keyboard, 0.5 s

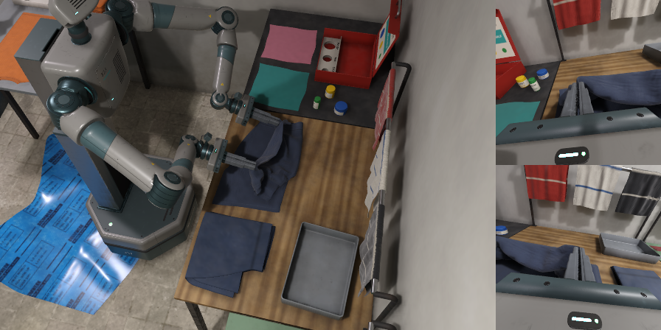R -16 1487 960, 95 23 -21, -22 0 -98, 3. L 86 1531 1209, 93 31 -21, -22 0 -98, 5. Base. Camera 2436, -2 84 54, 100 2 0

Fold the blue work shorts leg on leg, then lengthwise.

R> a32 f30 w7 k1 l3 x3 L> a19 f19 w5
